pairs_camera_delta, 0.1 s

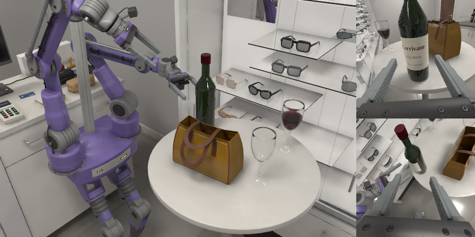R -79 -203 1085, 73 52 45, -18 77 -61, 60. L 60 -96 1273, 48 55 -69, -88 28 -39, 80. Camera 1803, -3 -85 -53

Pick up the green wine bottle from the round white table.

R: position x=+0 y=+0 z=+0 | L: position x=+4 y=+6 z=-7
